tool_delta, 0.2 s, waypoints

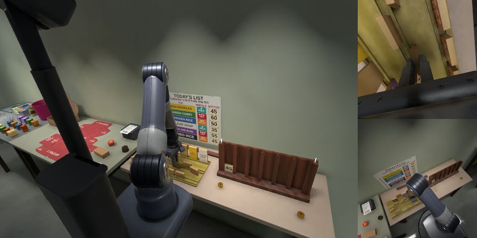R -98 725 848, 1 100 0, -56 1 -83, 13. Base. Camera 764, -5 46 89, 99 11 0

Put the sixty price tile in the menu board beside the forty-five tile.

R500499493500500500487 B500500500
